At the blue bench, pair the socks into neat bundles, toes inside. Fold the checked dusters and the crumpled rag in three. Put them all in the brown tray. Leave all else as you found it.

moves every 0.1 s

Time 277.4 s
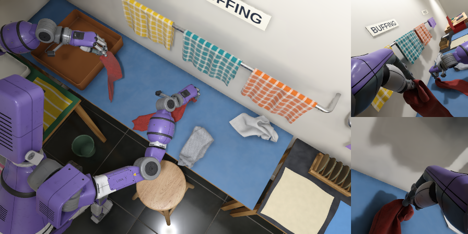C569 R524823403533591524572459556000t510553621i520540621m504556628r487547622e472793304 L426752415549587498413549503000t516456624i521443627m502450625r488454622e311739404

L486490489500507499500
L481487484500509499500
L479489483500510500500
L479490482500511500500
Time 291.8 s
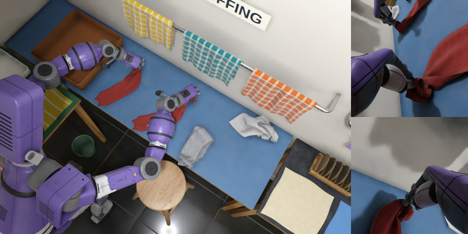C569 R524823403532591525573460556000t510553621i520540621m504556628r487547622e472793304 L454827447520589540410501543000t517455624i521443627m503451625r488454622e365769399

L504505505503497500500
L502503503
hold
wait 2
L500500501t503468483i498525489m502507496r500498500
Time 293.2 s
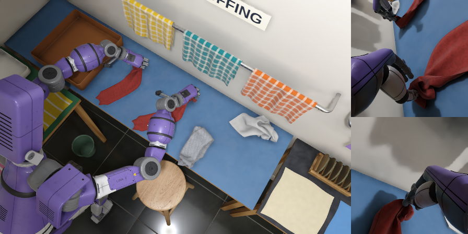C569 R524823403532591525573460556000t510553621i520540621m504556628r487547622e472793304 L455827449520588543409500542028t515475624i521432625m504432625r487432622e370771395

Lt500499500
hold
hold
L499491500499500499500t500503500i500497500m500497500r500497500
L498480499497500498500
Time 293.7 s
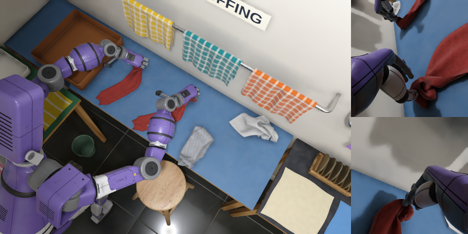C569 R524823403532592525573460556000t510553621i520540621m504556628r487547622e472793304 L455826449520589542409501542027t515474624i521432625m504432625r487432622e369770396

L495471497496500498500
L493469493494499498500
L490473489493500499500
L488479485493501501500e480482511
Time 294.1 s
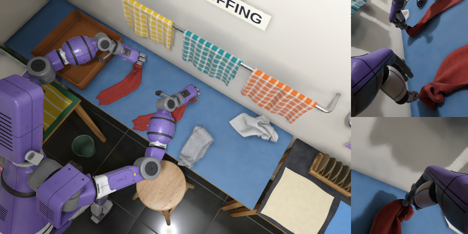C569 R524823403532591525573460556000t510553621i520540621m504556628r487547622e472793304 L453815446522591536409506541032t515477624i521430625m504430625r487429622e361764401

L487483479493501502500e477481510
L485483473493501502500e474482511
L483486468492501503500e471483508
L482487465492502503500e474483507
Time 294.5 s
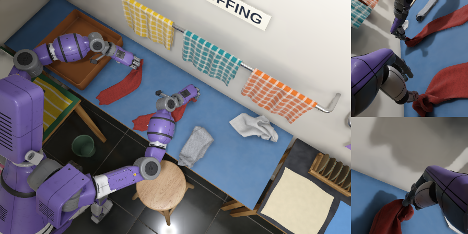C569 R524823403532591525573460556000t510553621i520540621m504556628r487547622e472793304 L446807434519595525409507541032t515477624i521430625m504430625r487429622e350756405

L483490463492502503500e476485505
L484492462492501503500e476486503
L485494463492501503500e481488502
L487496465493501502500e485491502
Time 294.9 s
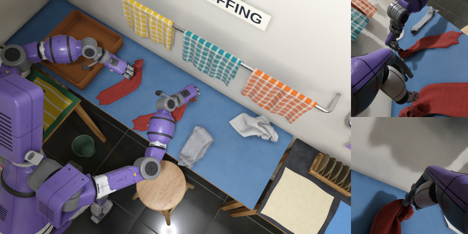C569 R524823403532591525573460556000t510553621i520540621m504556628r487547622e472792304 L439804418516598515410508542032t515477624i521430625m504430625r487429622e341750407

L489499466493500502500e487491500
L491500466494498502500
L493500465494497502500
L494501464494497502500
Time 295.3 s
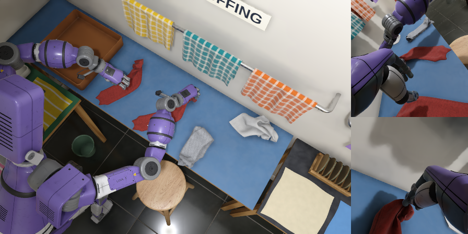C569 R524823403532591525573460556000t510553621i520540621m504556628r487547622e472793304 L435804403513599507408509539032t515477624i521430625m504430625r487429622e336745407

L495502463494498503500
L496503464495498503500
L498504466495498502500e505485496
L499504470496498501500e505486496
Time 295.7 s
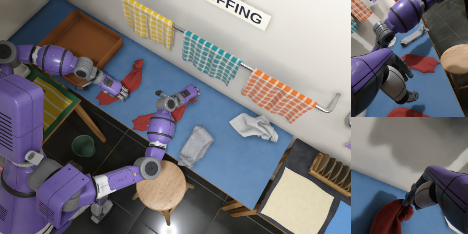C569 R524823403532591525573460556000t510553621i520540621m504556628r487547622e472793304 L433806389510600501407509535032t515477624i521430625m504430625r487429622e336741406

L500503475497498501500
L500504480497499501500
L500502489498499501500
hold
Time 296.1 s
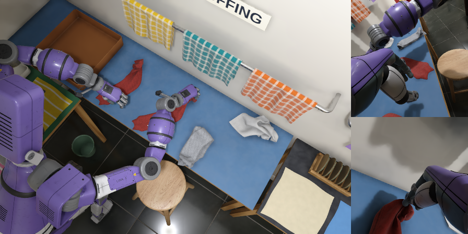C569 R524823403532591525573460556000t510553621i520540621m504556628r487547622e472793304 L433807382508600498406509533032t515477624i521430625m504430625r487429622e338738404

hold
hold
R500499500 L500499500
hold
Re503502499 L500499500e498503500
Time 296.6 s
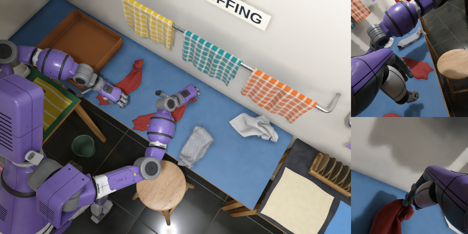C569 R524823403532591525573460556000t510553621i520540621m504556628r487547622e472793304 L433807382508600497406509533032t515477624i521430625m504430625r487429622e338737404

Re505505499 Le498506500
R500500500e505509499 Le497508501
Re505510500 L500498500e497508500
R500498500e506511500 Le497510501
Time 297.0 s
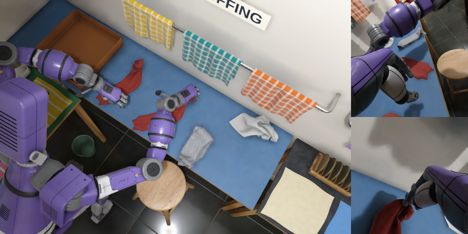C569 R524823403532591525573460556000t510553621i520540621m504556628r487547622e474796304 L433807382508600498406509533032t515477624i521430625m504430625r487429622e337740405

Re506513500 Le497511501
Re506514500 Le497512501
Re506514501 Le497512501
Re506514501 Le497513501
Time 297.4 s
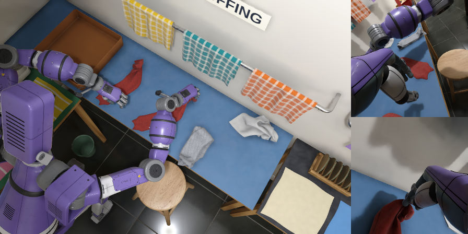C569 R524823403532591525572460556000t510553621i520540621m504556628r487547622e477801304 L433807382508600498406509533032t515477624i521430625m504430625r487429622e336745405

Re506514502 Le498513501
R500500500e506513502 Le498513501
Re506513502 L500500500e498512501
R500500500e505511502 Le499510501
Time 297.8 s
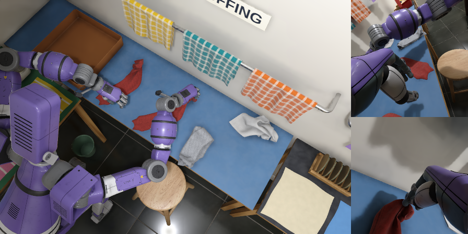C569 R524823403532591525572460556000t510553621i520540621m504556628r487547622e479807305 L433806382508600498406509533032t515477624i521430625m504430625r487429622e335751405

R500501500e504509502 L500501500e499509501
Re503507502 Le500507501
hold
hold
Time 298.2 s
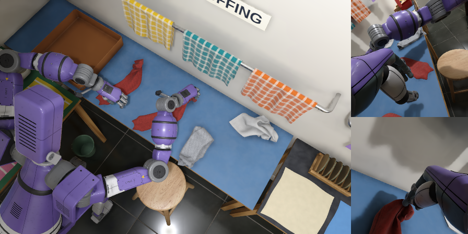C569 R524823403532591525572460556000t510553621i520540621m504556628r487547622e480810305 L433807382508600497406509533032t515477624i521430625m504430625r487429622e335753406

hold
hold
L507502496500496500500e507500499
L514503491500492501500e515497497
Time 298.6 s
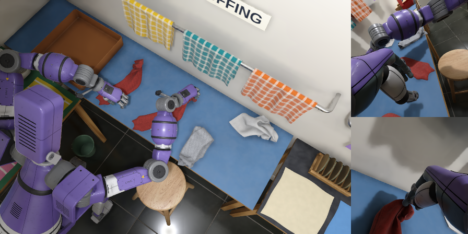C569 R523823403532591525573460556000t510553621i520540621m504556628r487547622e480810305 L434807382508600498405509531032t515477624i521430625m504430625r487429622e335753405

L522506486500488502500e524495495
L526509484500484502500e530492492
L527513483500482502500e534497492
L526515484501482502500e535503493
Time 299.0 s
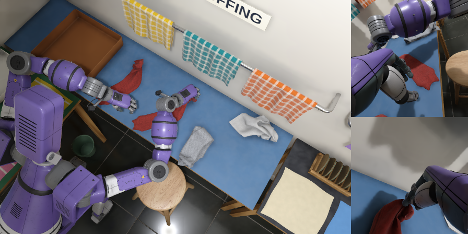C569 R524823403532591525573460556000t510553621i520540621m504556628r487547622e481810305 L444810375505600499401505511032t515477624i521430625m504430625r487429622e347751403

L525517486500483502500e534510495
L525519488500484502500e534516496
L523523489500486502500e534524497
L522528490500488502500e533529497
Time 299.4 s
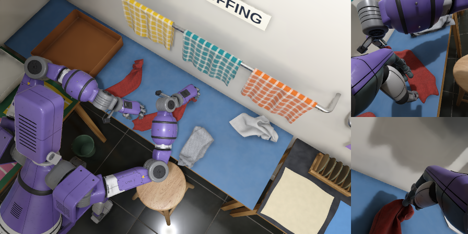C569 R524823403532591525573460556000t510553621i520540621m504556628r487547622e481810305 L455820369501600500401501486032t515477624i521430625m504430625r487429622e362758401

L516529493500491501500e523524498
L509526497500494500500
L503523499
L501518500
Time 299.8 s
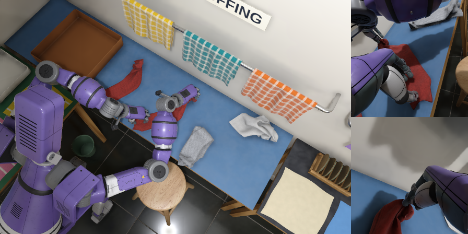C569 R524823403532591525573460556000t510553621i520540621m504556628r487547622e481811305 L458830368500600500402500479032t515477624i521430625m504430625r487429622e369766400

L500511500
hold
hold
L500501500
L500502500
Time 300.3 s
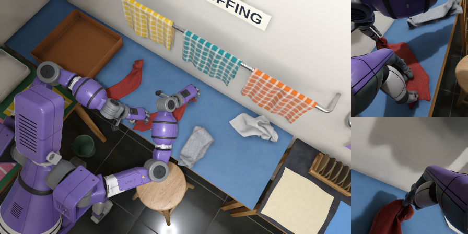C569 R524823403532591525573460556000t510553621i520540621m504556628r487547622e481810305 L458832368501600500402501479032t515477624i521430625m504430625r487429622e370767400

L500503500
L500503500
L500503500
L500503500
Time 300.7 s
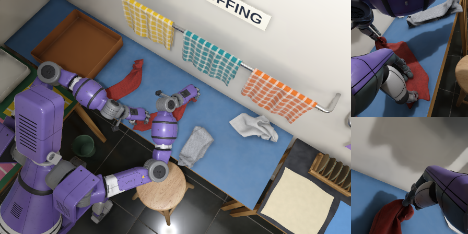C569 R524823403532591525573460556000t510553621i520540621m504556628r487547622e481811305 L458833368501600500402501479032t515477624i521430625m504430625r487429622e370768400

L500503500
L500503500
L500504500
L500504500500500501500
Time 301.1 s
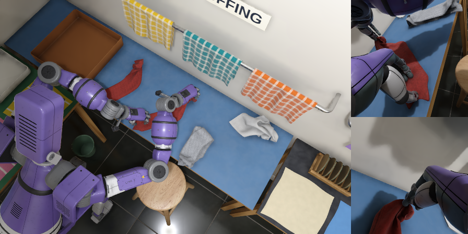C569 R523823403532591525573460556000t510553621i520540621m504556628r487547622e481810305 L459834368501600500402501479032t515477624i521430625m504430625r487429622e370769400

hold
Lm500499501
Lt500499500
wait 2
Lt500495500i500504500m500504500r500506500
L501503500
L502503501i500505500m500505500r500506500
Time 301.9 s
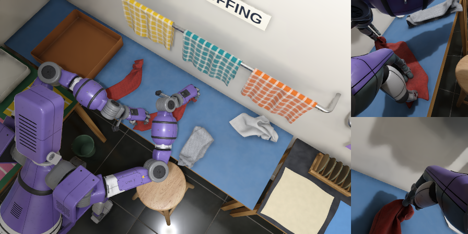C569 R523823403532591525573460556000t510553621i520540621m504556628r487547622e481811305 L459834368501600500402501479026t515474624i521432625m504433625r487434622e370769400

L503503501t500496500i500505500m500505500r500506500
L502503501t500496500i500505500m500504500r500506500
L502503501i500505500m500504500r500506500
L502503501t500496500i500505500m500504500r500506499
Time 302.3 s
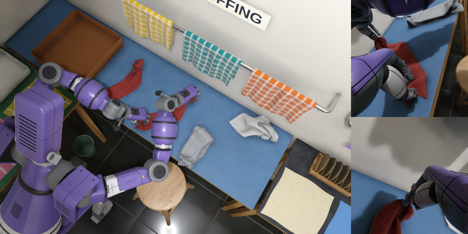C569 R524823403532591525573460556000t510553621i520540621m504556628r487547622e481811305 L460834369501600500402501479017t515470624i521438625m504438625r487441622e371769400

L503503501t500496500i500505500m500504500r500506499
L503503501t500496500i500505500m500504500r500506500
L503503500t500496500i500505500m500504500r500505500
L502503500t500496500i500505500m500504500r500505500
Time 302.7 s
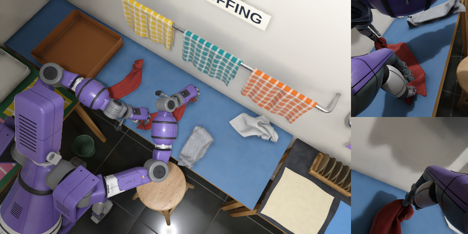C569 R523823403532591525573460556000t510553621i520540621m504556628r487547622e481811305 L461834369500600500402500479008t515466624i521443625m504443625r487447622e372769399

L502503501t500495500i500505500m500504500r500506500
L502504501t500495500i500505500m500504501
L501503500t500494500i500506500m500504501
Lt500496499i500506498m500505500
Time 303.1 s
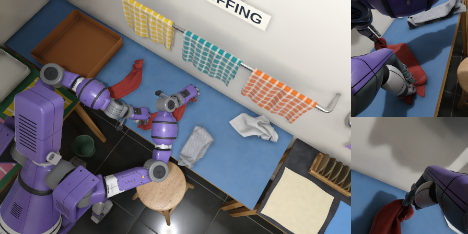C569 R523823403532591525573460556000t510553621i520540621m504556628r487547622e481811305 L462833369500600500402500479001t515464625i521448626m504448626r487453622e373770399

Li500504499m500503500
Lt502481493i499510496m500504497
Lt504467486i498517493m501507496
Lt506458478i497523488m501510494
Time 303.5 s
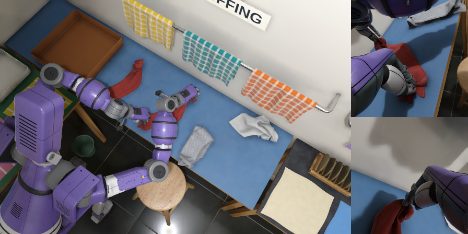C569 R523823403532591525573460556000t510553621i520540621m504556628r487547622e481811305 L462834369500600500402500479000t515463625i521450626m504451625r487454622e373770399

hold
R500499501 L500500501
R500495501500499500500 L500495502500499500500
R500491501500498500500 L501489503
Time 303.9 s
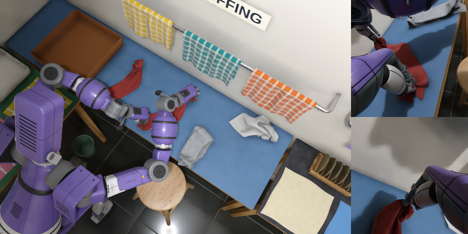C569 R523822403532592525572460556000t510553621i520540621m504556628r487547622e481810306 L462833369500600500402500479000t515461625i521449626m505451625r487454622e373769399

R499487502500497500500 L501482504500499500500
R498486503500496499500 L500480505500499500500
R497486504501496500500 L499481505500499500500
R496488504501496500500 L498483504500498500500e495488499
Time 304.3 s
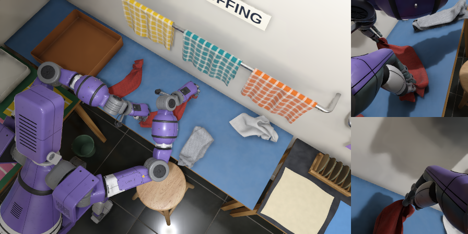C569 R523818404531591526569459559000t510553621i520540621m504556628r487547622e481808306 L462826371500600500403500477000t515461625i521449626m505451625r487454622e371766399

R495489505500496500500 L497484505
R493489507500495499500 L495485505500498500500
R492490508500496499500 L494487506500498500500
R490489510501496500500 L494486506500497500500
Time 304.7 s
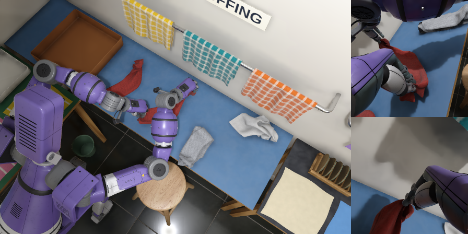C569 R520812407530591529565458564000t510553621i520540621m504556628r487547622e481806308 L461819373500600500403500474000t515461625i521449626m505451625r487454622e368762399

R488490511501496500500 L494486507
R486490512501495500500 L493487508500498500500
R485491513500495499500 L493488508500498500500
R485491514500496499500 L492489508500498501500
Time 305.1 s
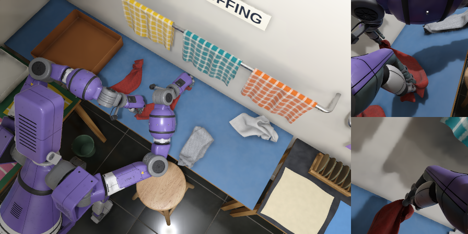C569 R515808412528591532561458567000t510553621i520540621m504556628r487547622e480804311 L458814376500600500404500471000t515461625i521449626m505451625r487454622e365760400

R484492515501496500500e497493510 L492489509500498501500
R483492515501496500500 L491490510500498500500
R483492515501496500500 L491491510500497500500
R483495515500495500500 L491493509e489494502
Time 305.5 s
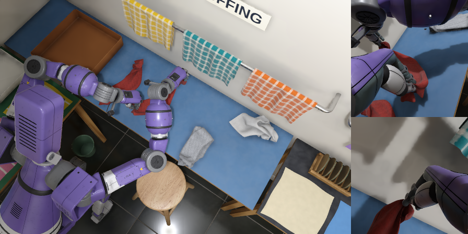C569 R509805418527590534557457570000t510553621i520540621m504556628r487547622e478802316 L455810380500600500405500469000t515461625i521449626m505451625r487454622e361758401

R484496514500495499500 L492494509500498500500
R483496514501496499500 L492495509500498500500
R484497514501496500500 L492497509500498500500
R485499514501496500500 L491499509500498500500
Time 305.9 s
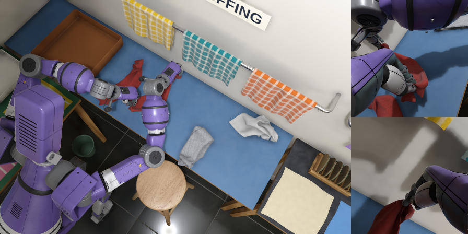C569 R501803425525590536552456573000t510553621i520540621m504556628r487547622e476801320 L451808384500600500406500466000t515461625i521449626m505451625r487454622e357757402

R485500513500496500500 L491500509500497500500
R485501512500496499500 L491500509
R484501513501496499500 L491500508500498500500
R488501510501497500500 L492501506500498500500
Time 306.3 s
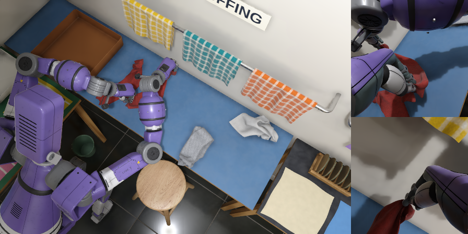C569 R494803430524589538547455576000t510553621i520540621m504556628r487547622e473802324 L447808387500600500407500463000t515461625i521449626m505451625r487454622e353757404

R495501504
hold
hold
hold
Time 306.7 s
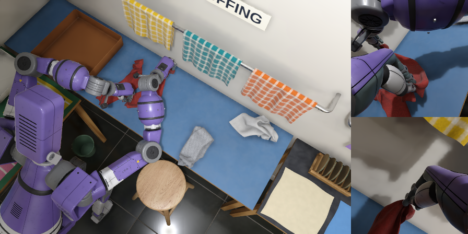C569 R493803431523589539546455576000t510553621i520540621m504556628r487547622e473802325 L446808388500600500408500462000t515461625i521449626m505451625r487454622e352757404

R493501506500498500500 L496500503500499500500
R487502511500497500500 L491501506500498500500
R483502514501496499500 L488501509500498500500
R484502513501496499500 L488501508500498500500
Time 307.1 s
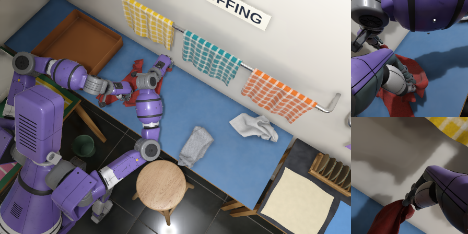C569 R490804434522589539544455577000t510553621i520540621m504556628r487547622e471802327 L444808390500600500408500460000t515461625i521449626m505451625r487454622e349758405

R483503513501496500500e494498508 L489502508500498500500
R484503512500496500500 L489502508500498500500
R484502512501496500500 L488502508500498500500
R485503512501496500500 L487503507500497501500
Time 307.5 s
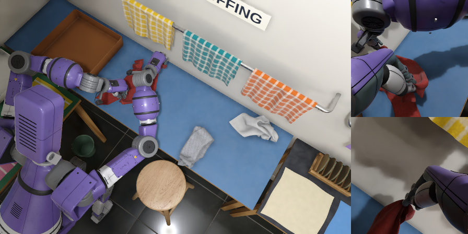C569 R482805440520589542539454580000t510553621i520540621m504556628r487547622e468801330 L438809394500600500410500457000t515461625i521449626m505451625r487454622e344758407

R485504512501496500500 L488503508
R485504511500496499500 L488503508500498500500
R486505510500496499500 L488503509500498500500
R486505510501496500500 L488504508500498500500
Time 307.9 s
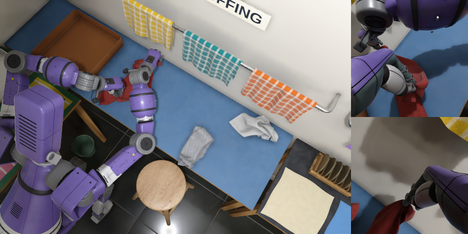C569 R476807445518588543534453582000t510553621i520540621m504556628r487547622e465802333 L433810397500600500411500454000t515461625i521449626m505451625r487454622e339760408

R486508510501496500500 L488508508500498500500
R487510510500497500500 L488511509500498500500
R487513509500497500500 L488514510500498500500
R487514508500496500500 L488515509500498500500
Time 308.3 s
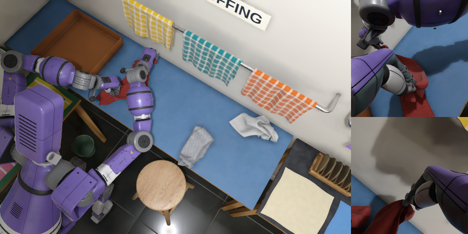C569 R471810448516588544530453583000t510553621i520540621m504556628r487547622e462804336 L429813400500600500412500452000t515461625i521449626m505451625r487454622e334763409

R488515508500496500500 L489517508500498500500
R488514508500496500500 L489517508500498500500
R488514508500497500500 L489517508500498500500
R488514507500498500500 L489516508
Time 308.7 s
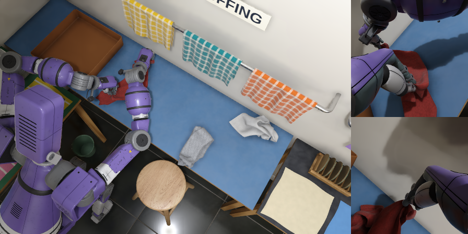C569 R465817452514588545525453584000t510553621i520540621m504556628r487547622e459806338 L424821404500600500414500449000t515461625i521449626m505451625r487454622e329767410

R489514507500498500500 L490517507500499500500e492507501
R489513507500498500500 L491517507e491506501
R490513506500498500500 L492516506500499500500
R492512505 L493514505
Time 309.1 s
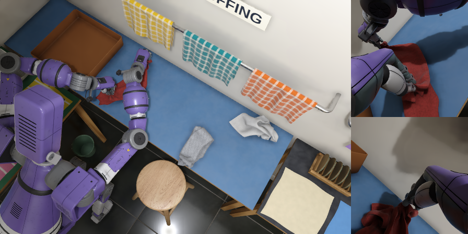C569 R461821455513588545523453585000t510553621i520540621m504556628r487547622e456808339 L420827407500600500414500449000t515461625i521449626m505451625r487454622e325770411

R493510504500499500500 L495512503
R495507503 L497509503
R497504501 L498505502500499500500
hold
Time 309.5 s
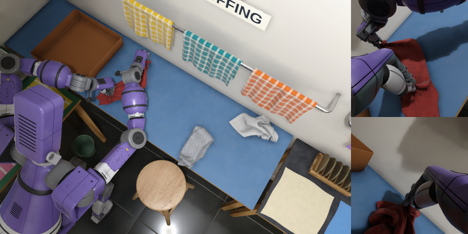C569 R459825456512588545522453585000t510553621i520540621m504556628r487547622e455809340 L418832408500600500415500448000t515461625i521449626m505451625r487454622e324772411

R500500500
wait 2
L500501500
hold
L500502500
L500502500
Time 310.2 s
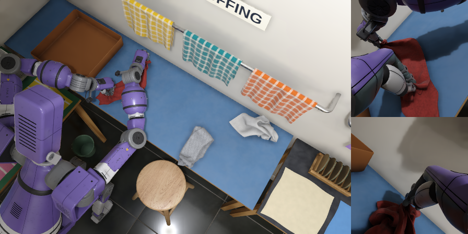C569 R458825456512588546522453585000t510553621i520540621m504556628r487547622e455809340 L418832408500600500415500447000t515461625i521449626m505451625r487454622e324772411

L500502500
hold
L500501500
L500501500
hold
L500501500
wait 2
Lt505463481i497522489m500509495r500498500
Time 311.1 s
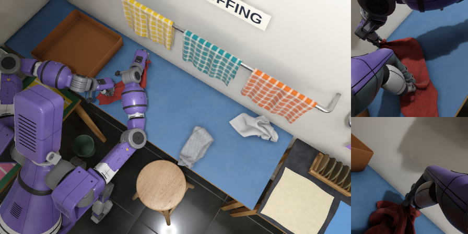C569 R459825456512588546522453585000t510553621i520540621m504556628r487547622e455809340 L418833408500600500415500447000t515461625i521449626m505451625r487454622e324773411

L499501499t503481491i499507496m499497498r499489501
L498501499t500508499i500486500m499484501r499479501
L497500499t500522500i499478500m498475500r500478501
L497500499t500525501i499479500m499477501r501485500
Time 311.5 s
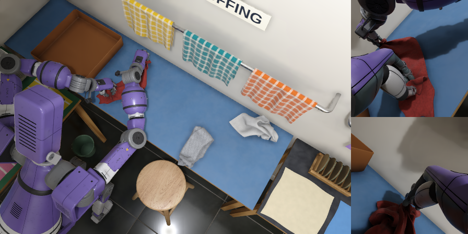C569 R459825456512588546522453585000t510553621i520540621m504556628r487547622e455809340 L418833408500600500415500447013t515466624i521439626m504437625r486435623e323773411

L497500498t500517501i499480499m499483500r501491499
L498500498t500505500i499486498m500490500r501494499
L498500498
L498500499i501500500m500498500
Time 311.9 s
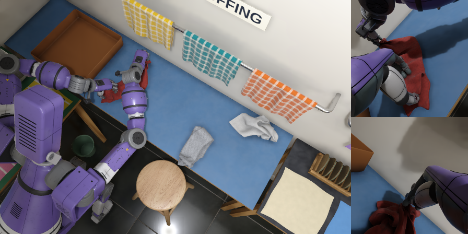C569 R459825456512588546522453585000t510553621i520540621m504556628r487547622e455809340 L416833407500600500415500447049t515482625i520418624m504419625r488425622e322773411

L497500499t500499500i501506501r500499500
L497500498m500502500
L497500498i500504501m500504500
L498500498i500499500m500499500
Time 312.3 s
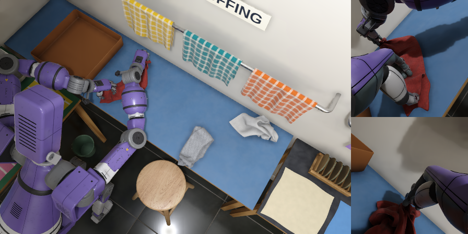C569 R459825456512588546522453585000t510553621i520540621m504556628r487547622e455809340 L415833406500600500415500447044t515482625i521424625m504422625r488424622e321773411

L498500498t500492499i500503500m500501500r500502500
L498500498t501485497i500507499m500503499
L497500498t501485497i500509499
Lt501492499m500504500r500503500
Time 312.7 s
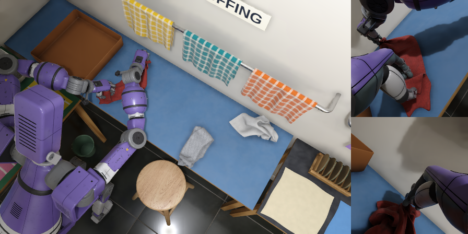C569 R459825456512588546522453585000t510553621i520540621m504556628r487547622e455809340 L414833405500600500415500447028t516469622i521429625m504424624r488426622e320773411

Lt500499500i500502500r500504500
Lt499503501r500504500
Lt499504501m500502500r500504500
Lt499504501i500499500m500501500
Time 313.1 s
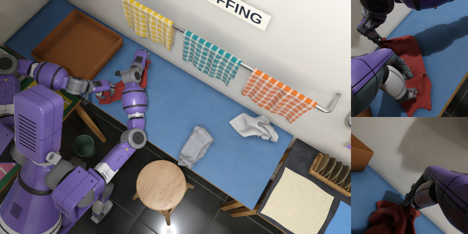C569 R459825456512588546522453585000t510553621i520540621m504556628r487547622e455809340 L414833405500600500415500447026t515470623i521431625m504426625r488431622e320773411

hold
Lt500502501i500499501
Rt509524485i498490494m501485492r500501500 Lt500502501i500499501
Rt507507496i500504501m500497497r499509501
Rt505481503i502525506m499510498r499518501 Lr500501500
Rt503466504i502535505m499514499r500525500
